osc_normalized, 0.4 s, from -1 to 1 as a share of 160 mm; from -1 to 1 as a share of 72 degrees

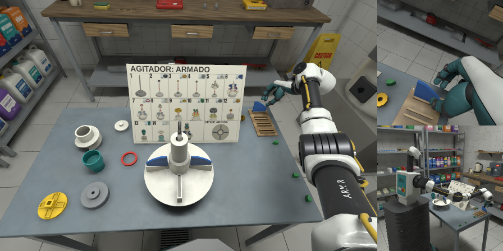R 604 -570 75, 9 33 -94, 97 -26 0, 24, tips 15 27 124, 23 67 126, 6 67 125, -10 40 66, -21 39 60. Base. Head -18 42. Camera 136 -31 607, 61 -23 -76, -31 -95 4

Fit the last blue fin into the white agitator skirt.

[0.034, 0.088, -0.139, 0.000, 0.000, 0.000, 0.46, 0.000, 0.000, 0.000, 0.000, 0.000, 0.000, 0.000, 0.000, 0.000, 0.000, 0.000, 0.000, 0.000, 0.000, 0.000, 0.000, 0.000, 0.000, 0.000, 0.000]
